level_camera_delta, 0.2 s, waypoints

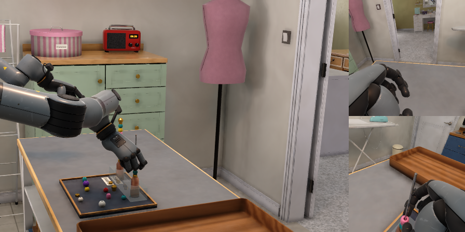R -103 536 1500, 25 90 36, 70 9 -71, 2, tips 17 32 108, 25 56 109, 6 44 68, -13 41 61. L -352 427 1810, 42 87 -27, -56 1 -83, 10, tips 17 -28 107, 26 -64 109, 6 -44 75, -13 -40 66. Base. Camera 640, 1 23 97, 100 -4 0

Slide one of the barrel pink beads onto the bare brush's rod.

R500500500499500500504t500497500i500503500m500500500r500500501 L500500500500500500501t499500500i499500500m500500500r500500500 B501500500
